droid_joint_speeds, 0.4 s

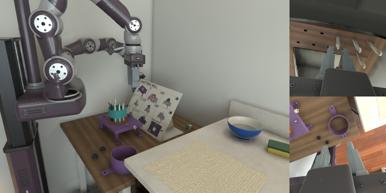R joints 10 -10 23 117 0 51 -10, 330 -233 393, 0 0 -100, 1 -100 0, 36. L joints 25 71 6 51 0 51 79, 560 420 147, 0 1 -100, 97 24 1, 17. Torso joints 817. Base. Camera 84 -978 599, 35 88 -32, 93 -37 1

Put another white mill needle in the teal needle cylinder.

[0.00, 0.00, 0.00, 0.00, 0.00, 0.00, 0.00, 0.61, 0.00, 0.04, 0.00, -0.03, 0.00, -0.01, 0.00, 0.82, 0.000, 0.000, 0.000, 0.000]
